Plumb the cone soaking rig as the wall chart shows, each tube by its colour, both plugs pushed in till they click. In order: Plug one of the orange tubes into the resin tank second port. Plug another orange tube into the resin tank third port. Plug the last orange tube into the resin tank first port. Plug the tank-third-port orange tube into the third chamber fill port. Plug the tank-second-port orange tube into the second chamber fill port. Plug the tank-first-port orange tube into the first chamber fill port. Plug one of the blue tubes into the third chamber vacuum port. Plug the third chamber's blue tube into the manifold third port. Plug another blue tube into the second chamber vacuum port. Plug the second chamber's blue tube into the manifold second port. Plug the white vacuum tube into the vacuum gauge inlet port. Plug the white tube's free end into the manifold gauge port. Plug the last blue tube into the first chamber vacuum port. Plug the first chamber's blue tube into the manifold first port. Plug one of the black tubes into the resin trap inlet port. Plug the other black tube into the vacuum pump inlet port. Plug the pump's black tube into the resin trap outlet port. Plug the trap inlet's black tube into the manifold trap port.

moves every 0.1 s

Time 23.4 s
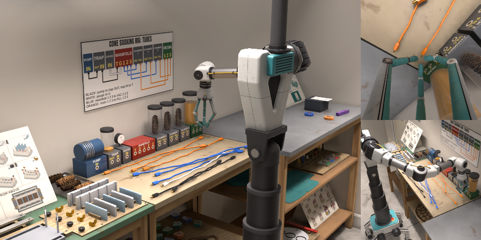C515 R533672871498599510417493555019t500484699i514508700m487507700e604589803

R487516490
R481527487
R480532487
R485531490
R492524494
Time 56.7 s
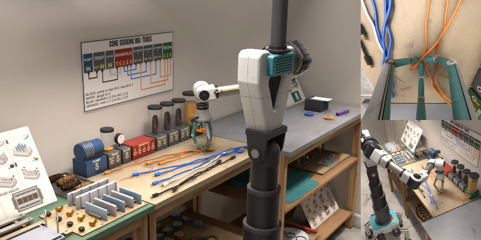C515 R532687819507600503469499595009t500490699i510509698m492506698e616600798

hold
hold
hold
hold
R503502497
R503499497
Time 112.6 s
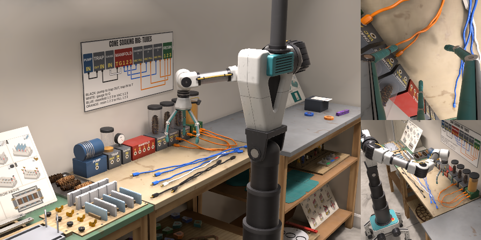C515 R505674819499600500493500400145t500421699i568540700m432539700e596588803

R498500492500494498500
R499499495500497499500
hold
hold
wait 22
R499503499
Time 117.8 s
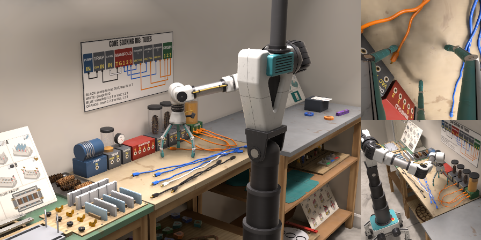C515 R500687807500600500497500400144t500422699i568539700m432539700e589595799

R500488499t500512500i490494500m510494500
R500485499t500512500i490494500m510494500
R499481500t500512500i490494500m511494500
R498479501500501500500t500512500i490494500m511494500
R498480501t500512500i490494500m511494500
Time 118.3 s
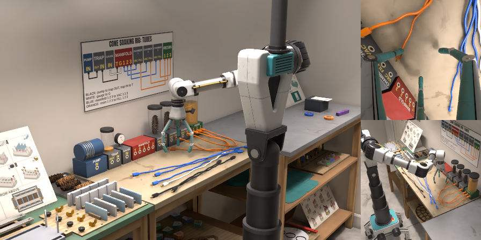C515 R499682808500600500497500400110t500440699i554531700m447531699e590592800

R498481501500501501500t500512500i490494500m511494500
R499483501t500512500i490494500m510494500
R499486502500501501500t500512500i490494500m510494500
R498491502t500512500i490494500m510494500
R497495502t500512500i490494500m510494500
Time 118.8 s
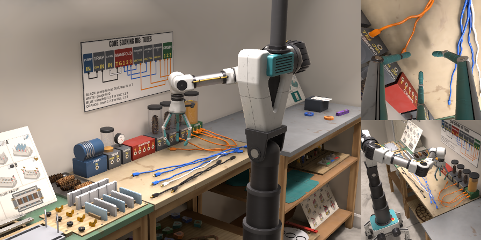C515 R498675809499600500495500400067t500462699i536521700m465520699e590590801

R497498501500501500500t500512500i490494500m510494500
R498499501500501501500t500512500i489494500m510494500
R498499502t500512500i489494500m510494500
R499499503501501501500t500510500i489494500m510494500
R498499503t500505500i491495500m504498500
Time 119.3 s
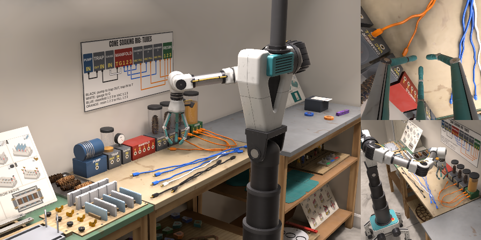C515 R497675811498600500494500400028t500482699i519511700m481511700e590590801

R498499502500501501500t500502500i495497500m504498500
R497498502500501501500t500503499i497498499m504498499
R498498502t500508498i492495497m510494497
R498498502500501501500t500499500i499500500m501500500
R497499502t500497501m499501501
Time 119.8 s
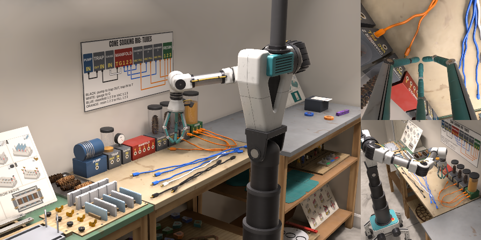C515 R496675812497600500493500400010t500489698i510506698m490506698e589590801

R497499502500501501500
R497499502
R498498502501502501500i501500500
R498498502
R498498502
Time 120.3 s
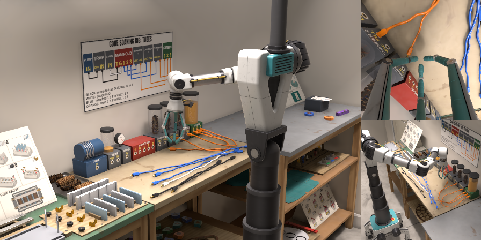C515 R495675814495600500491500400018t500485699i513508699m487508699e589590801

R497499502500501501500
R497499502
R497499501500501501500
R498499501
R498499502
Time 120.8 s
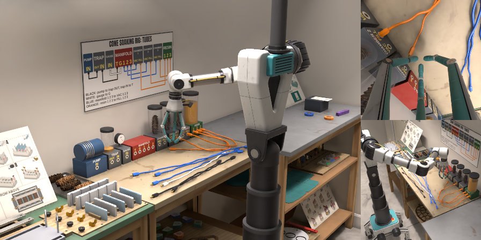C515 R494675815494600500490500401018t500485699i513508699m487508699e588590801

R498498502500501501500
R498498502
R498498501501501501500
R499499501501501500500
R498499501
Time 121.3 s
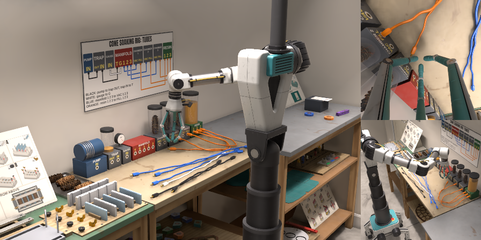C515 R493675816493600501488500401018t500485699i513508699m487508699e588590801

R498499501500501500500
R498499501500501501500
R499498501
R500499501
R499498501
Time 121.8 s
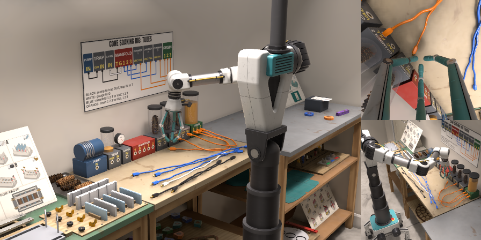C515 R492675818493600501487500401018t500485699i513508699m487508699e587590800

hold
hold
hold
hold
R506505503500499500500
R512512508500497500500
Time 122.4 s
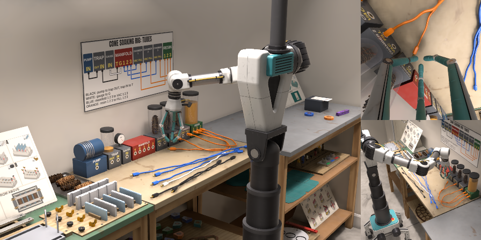C515 R492675819493600501488500401018t500485699i513508699m487508699e587590800

R518521512501495500500
R518525513501494501500
R513525509
R507521505
R502514501500499500500
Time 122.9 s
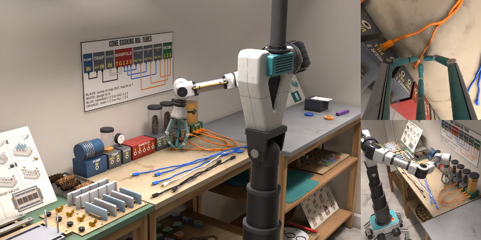C515 R498685823492600501494500400018t500485699i513508699m487508699e591594800

R500508499
R500503498
hold
hold
hold
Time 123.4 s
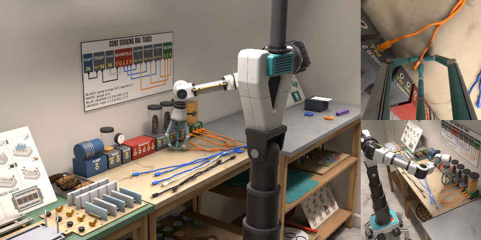C515 R498687823492600500494500400018t500485699i513508699m487508699e591595800

hold
R502499499t500505500i496498500m504498500
R503500499
R503501498t500499500i496498500m504497500
R502501498t500498500i496498500m500499500
hold
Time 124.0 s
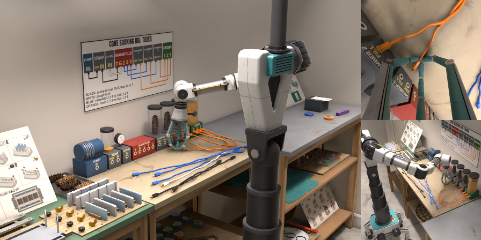C515 R499688823492600501494500400013t500485700i509505699m489507700e592595800

Ri497498501
Ri497498501
Ri496497500
Ri496497500
R500500499i496497500
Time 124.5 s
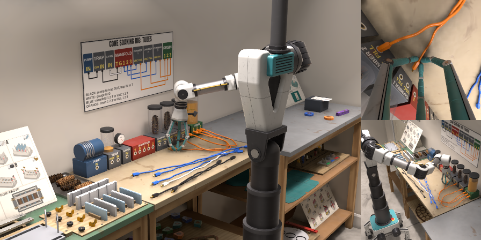C515 R499688823492600501494500400010t500485700i504503700m488507700e592595800

R500498499i496497500
R500495499i495497500
R501491497500503501500t500507498i493496497m508495497e504494503
R501486496500508502500t500519493i479488488m522487490
R501486494501514503500t500529488i467481479m533481483
